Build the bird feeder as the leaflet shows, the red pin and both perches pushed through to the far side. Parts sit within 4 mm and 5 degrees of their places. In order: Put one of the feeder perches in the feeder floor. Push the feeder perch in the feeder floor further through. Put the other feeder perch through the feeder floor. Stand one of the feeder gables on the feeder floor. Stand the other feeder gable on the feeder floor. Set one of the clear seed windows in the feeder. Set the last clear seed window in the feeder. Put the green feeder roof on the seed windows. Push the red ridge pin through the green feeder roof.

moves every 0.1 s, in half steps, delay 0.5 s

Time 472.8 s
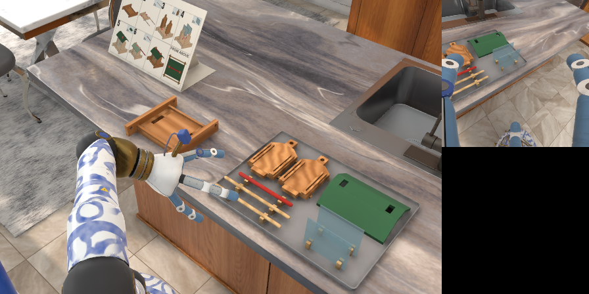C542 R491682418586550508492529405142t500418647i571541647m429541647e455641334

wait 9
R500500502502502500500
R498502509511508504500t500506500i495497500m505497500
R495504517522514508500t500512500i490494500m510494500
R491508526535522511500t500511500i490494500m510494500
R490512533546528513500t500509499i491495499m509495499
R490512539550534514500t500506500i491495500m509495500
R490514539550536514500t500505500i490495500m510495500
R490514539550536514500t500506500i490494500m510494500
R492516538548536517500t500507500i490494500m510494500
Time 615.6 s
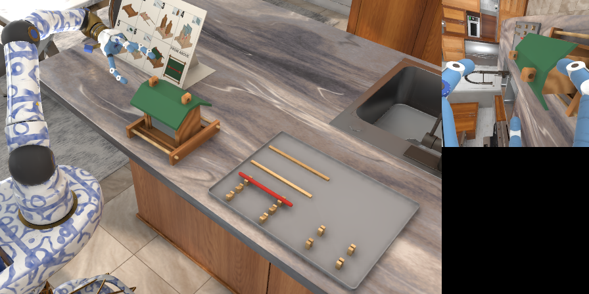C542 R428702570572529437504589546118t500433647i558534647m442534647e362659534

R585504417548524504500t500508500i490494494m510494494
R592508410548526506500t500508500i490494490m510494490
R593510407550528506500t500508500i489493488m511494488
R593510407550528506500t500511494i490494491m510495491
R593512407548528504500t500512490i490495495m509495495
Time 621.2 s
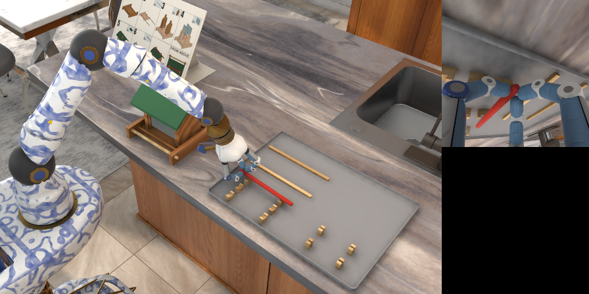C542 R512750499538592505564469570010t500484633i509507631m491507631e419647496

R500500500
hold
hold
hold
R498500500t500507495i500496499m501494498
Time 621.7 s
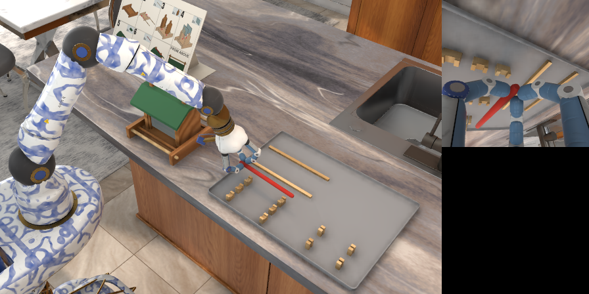C542 R512742499538592506564469570010t500484633i509507631m491507631e416645495

hold
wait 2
R491484506498500500500
R482466512
R468440521496498501500m500494498
R457422527495498503500
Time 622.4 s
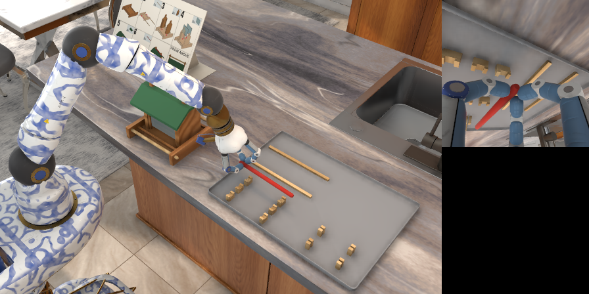C542 R512743499538592505564469570010t500484632i509507631m491507631e416645495

R447406538495498505500t500508494m501493497e430470498
R438402546495496505500t500509494i498495498
R430412557493496506500m502492496
R424426565
R416448577495500503500
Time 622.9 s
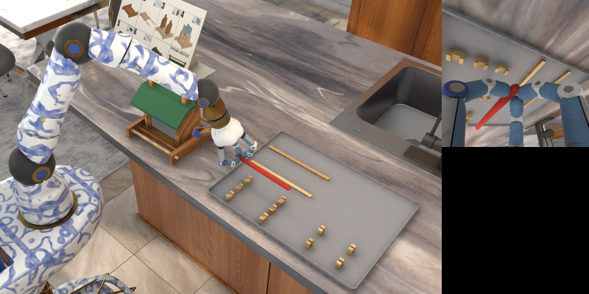C542 R509738500538592504564470571010t500484632i509507631m491507631e410642495

R409464584495498505500
R406482591
R407492593497500505500
R405498593i498496498m501491497
R405498593498500502500
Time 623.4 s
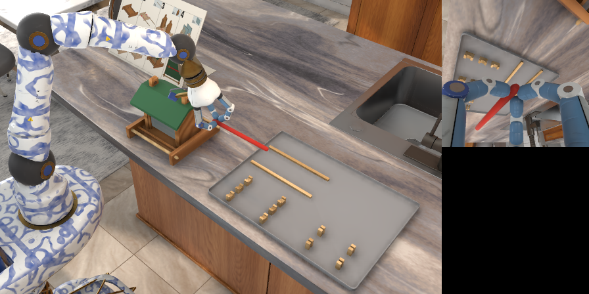C542 R490713514536593501562476574010t500484632i509506631m491507631e392634491

R405498593498500502500
R405498593497500505500
R405498593e478508543
R405500593499500504500
R405498593498500502500
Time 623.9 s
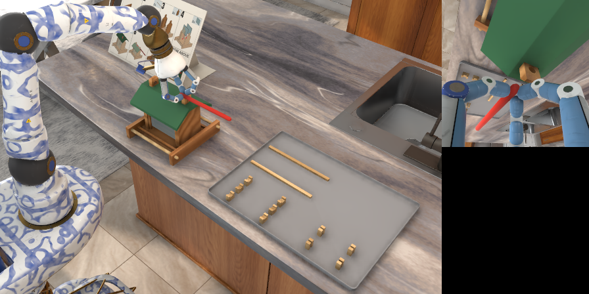C542 R465707536533594497562480576010t500484632i509506631m491507631e383632486

R407498593498500502500
R405498593499500504500
R408498590499500504500i499496499
R414498585498500502500
R424500575498498502500
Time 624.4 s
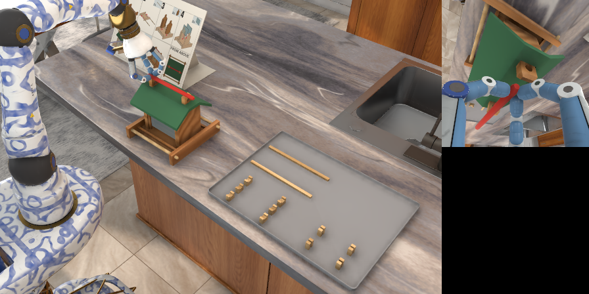C542 R442707558532595495563483576010t500484632i509506631m491507632e377633494

R440508564
R456518552
R472524541
R483524528
R493516514
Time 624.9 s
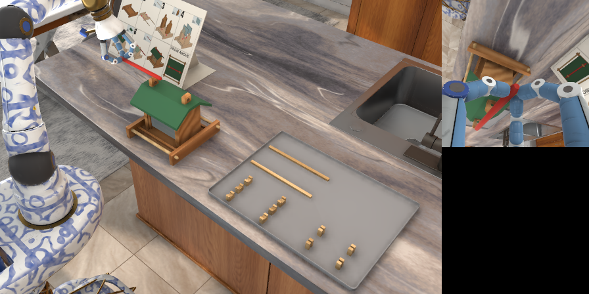C542 R414707583529595493563486576010t500484632i509506632m491507632e371639510

R499506504
hold
hold
hold
hold
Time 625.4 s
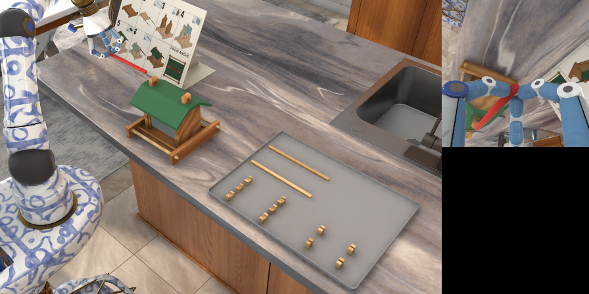C542 R402711596529595492563487577010t500484632i509506632m491507632e367646520

hold
R502498500
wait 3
R505512493t500508494i500496498m500493497
R512524487500500502500t500507495i500497499m499494498
R516524487i501497499
R516516487t500506496m499495499
R510508490i501497500
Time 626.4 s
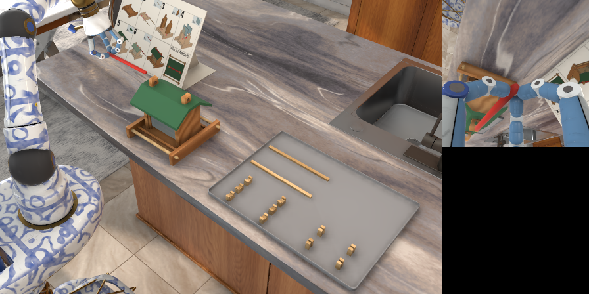C542 R402712596528596493563487577010t500484632i509506632m491507632e367647521

hold
Rt500505497m498495499
hold
hold
R502500500502498502500i500498499m499496499
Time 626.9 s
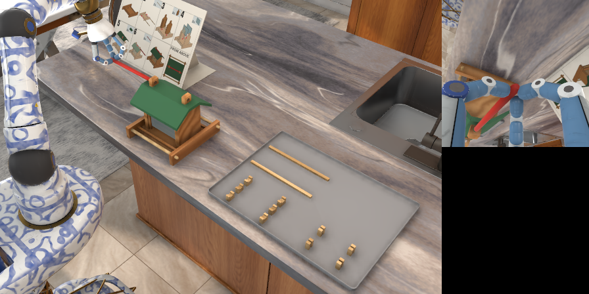C542 R405717594528596493563488577010t500484632i510507631m491507631e368646519

R504500499503498504500
R509500492503498504500
R514500489e498496492
R516498487
R512498487
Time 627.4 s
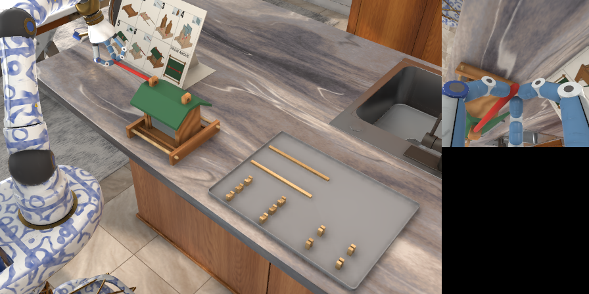C542 R406717593528596493563487577011t500484632i510507632m490507632e368645519

R509500492
R504500497
hold
hold
R514500487i500497499m501495498
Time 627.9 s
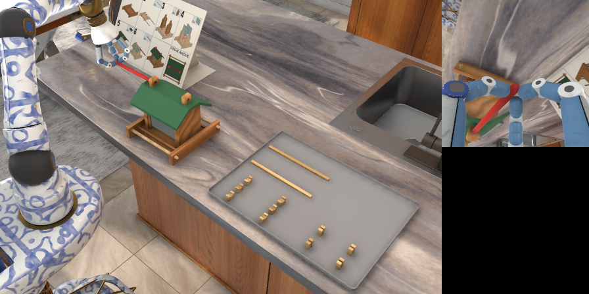C542 R408717592526596495562487577011t500484632i510507632m490507632e369644517

R529500474
R541500461t500506496
R546498458
R550498455
R552500455498500500500
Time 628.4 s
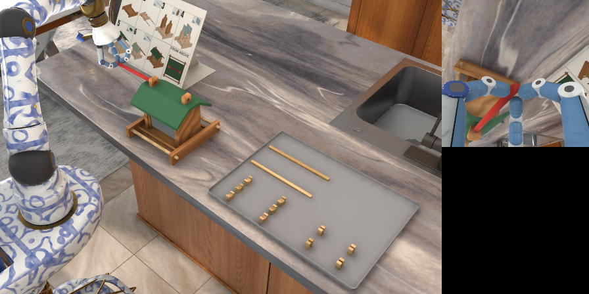C542 R409717591526596495562487577011t500484632i510507632m490507632e369643516

R550500455
R548500457
R539498463
R529500472
R517500484
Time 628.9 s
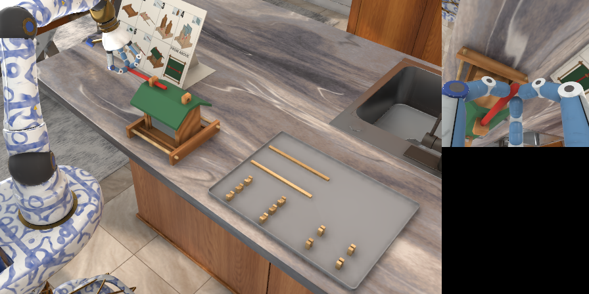C542 R419717583526596495562487577011t500484632i510507632m490507632e373640510

R509500492
hold
hold
hold
hold
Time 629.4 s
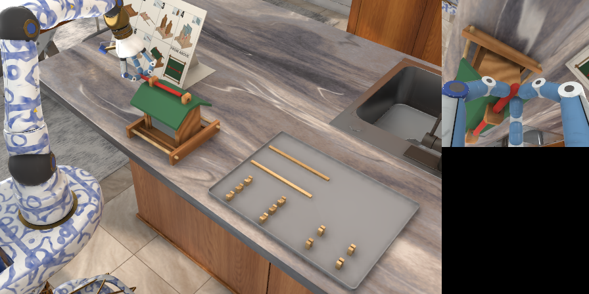C542 R431717572526597495562487577011t500484632i510507632m490507632e376637505

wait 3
R502498500505502503500
R505496497507502507500
R509496494506502507500
R509498492
R509500492
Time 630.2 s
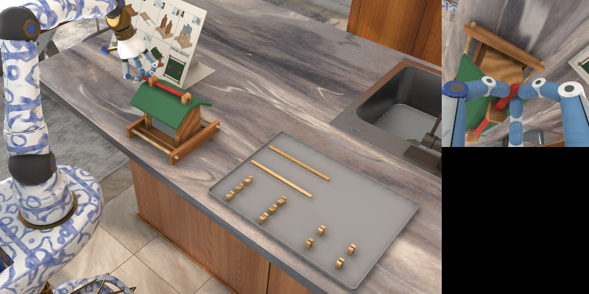C542 R432717571526596495562488577011t500484632i510507632m490507632e377637505

R509500492
R507500494
hold
hold
R503500495t500507495i498497498m501494497
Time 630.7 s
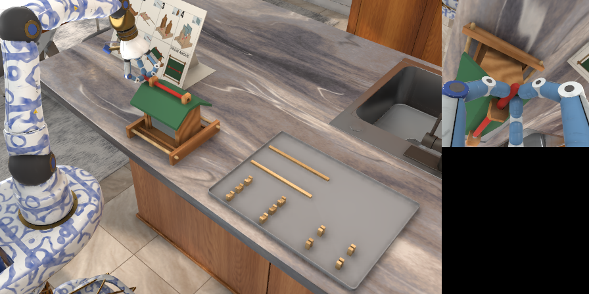C542 R434716570522598498564487576011t500484632i510507632m490507632e378636503

R507500493t500506496i497497498m503495497
Rt500502499i499499499m501498499
Rt500499500i501500500m499500500
Rt500498500i502501500
Rt500497500i503501500m497501500
Rt500497500i503501500m496501500
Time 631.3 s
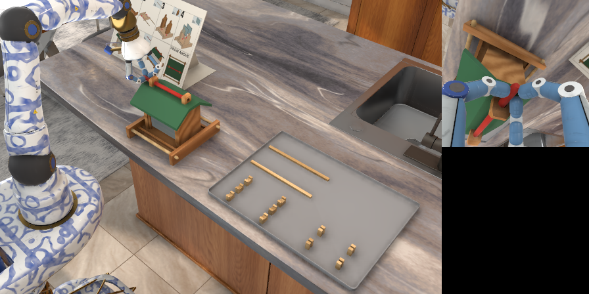C542 R435716569522598498564487576011t500484632i510507632m490507632e378636503

Rt500497500i503501500m496502500
Rt500499500m496502501
R498500502t500501500
R488500511t500501500m497501501
R475500519
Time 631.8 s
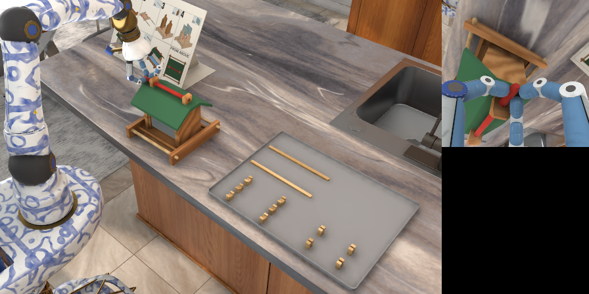C542 R436716568522598498564487576014t500482632i512508632m490508631e379636502

R476498523i501501500m499500500
R486498523i502501500m499500500
R505498524i502501501
R518500519
R522500506t500500501
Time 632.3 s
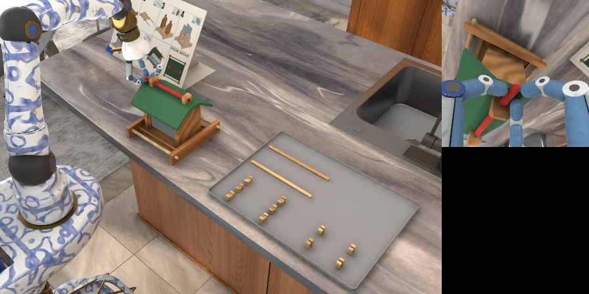C542 R435717569522598498564487576020t500480632i514509632m486510632e378636503

R522500489
R523498481
R521498481m499499501
R514500487
hold
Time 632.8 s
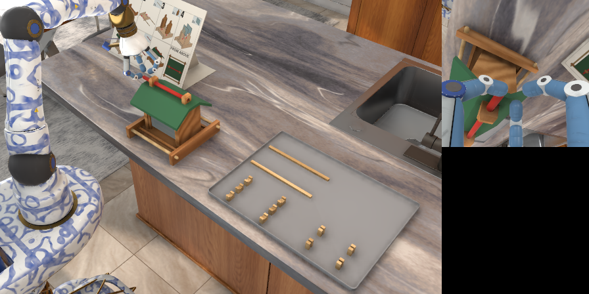C542 R433716575522598498564488576022t500480632i516510632m484510632e378638507

hold
hold
R486494511t500495500i505503500m496503500
R472486522t500489501i510505500m491506500
R457480519502500498500t500486503i514508504m487508504
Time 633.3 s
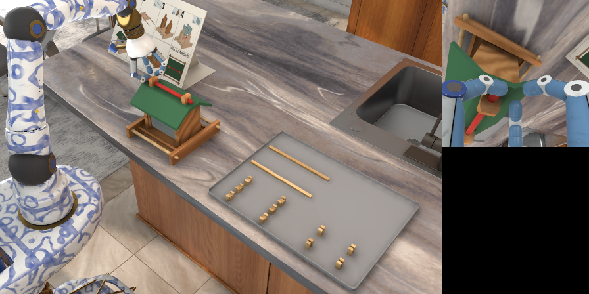C542 R439716572522598498564487576023t500480633i516510633m483510633e380638506

R447474511505500495500t500486508i515508511m484509511
R435466501509500494500t500484512i515509513m487507511
R427464495509500494500t500483510i515509509m484509509
R425462491509502494500t500481505i516509504m484509504
R423460492509502494500t500481501i517509501m483510502
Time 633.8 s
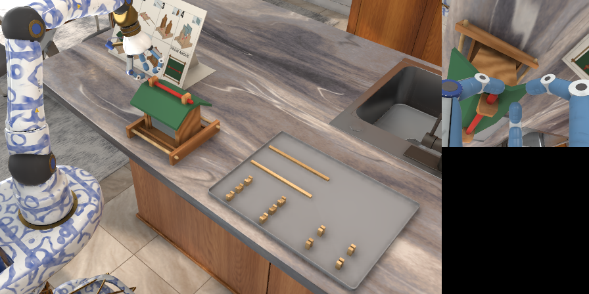C542 R435715574522597498564487576036t500473634i522513633m478513633e379638507

R423460493509500494500t500481499i517510500m483510500
R429464494509500494500t500481500i516509500m484510500
R443472493507502494500t500483501i516509500m484509500
R458480496t500486500i512507500m488507500
R479490498502500498500t500493500
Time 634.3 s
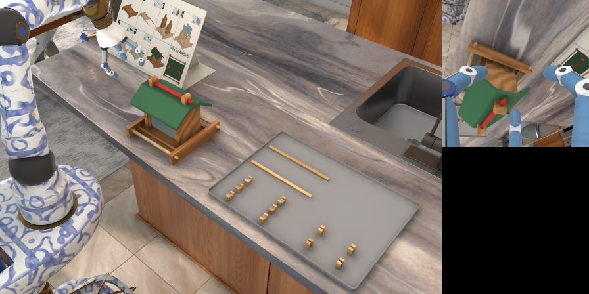C542 R416705574528596505563477574090t500447647i546527647m454526646e374633494

R494496499t500497500
Rt500499500
hold
hold
hold
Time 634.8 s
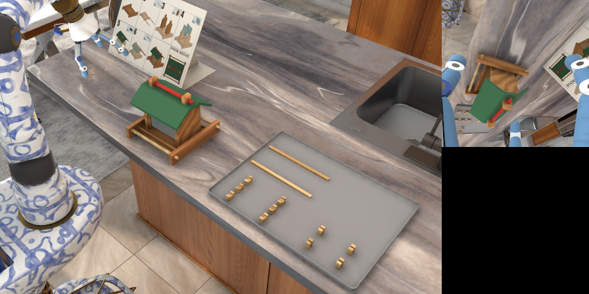C542 R401697572533594511562469572142t500419647i570540647m430540647e374631483

hold
hold
hold
hold
hold
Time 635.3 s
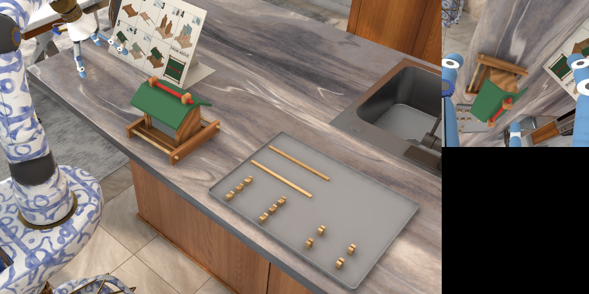C542 R401697572534594512562469572142t500417647i571541647m429541647e374631483

hold
hold
hold
hold
hold
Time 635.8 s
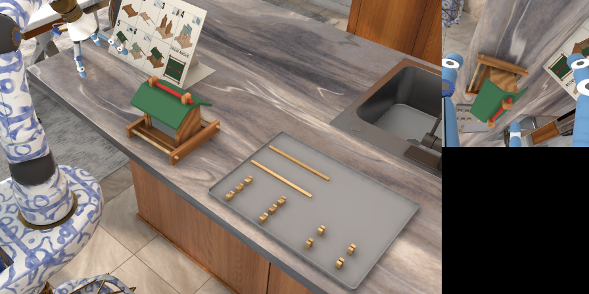C542 R401697572533594512562469572142t500417647i571541647m429541647e374631483

done
